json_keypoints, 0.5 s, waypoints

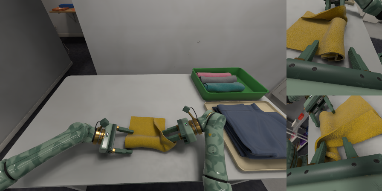R 422 -99 32, -9 89 -45, 89 -13 -43, 44. L 404 58 21, 1 -92 -40, -100 0 -1, 80. Base. Head 0 45. Camera 192 0 523, 71 0 -71, 0 -100 0
{"right": {"points": [432.7, -205.7, 86.8, 393.2, -95.2, 46.1, 450.3, -103.3, 18.7]}, "left": {"points": [403.7, 168.2, 69.0, 354.5, 58.3, 20.2, 454.1, 58.3, 21.4]}, "base": [0.0, 0.0, 0.000], "head": [-0.003, 0.784]}

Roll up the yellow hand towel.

{"right": {"points": [432.7, -205.6, 86.7, 393.2, -95.1, 46.0, 450.3, -103.3, 18.6]}, "left": {"points": [404.0, 168.3, 68.7, 361.9, 58.4, 20.0, 447.4, 58.5, 20.9]}, "base": [0.0, -0.1, 0.000], "head": [-0.005, 0.783]}
